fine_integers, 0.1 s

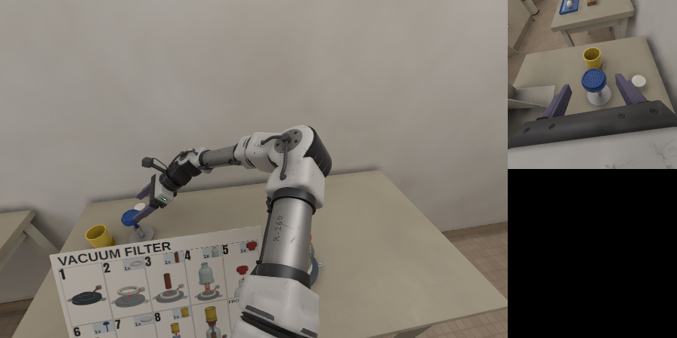R 769 257 150, -11 81 -57, 99 13 0, 81. Base. Camera 255 -14 667, 77 -13 -62, -17 -99 0
76892,25666,15035,-15150,-17302,-7917,8148,0,0,0

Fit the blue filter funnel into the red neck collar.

76746,26604,13935,-15149,-17301,-7914,8148,-12,-17,-6
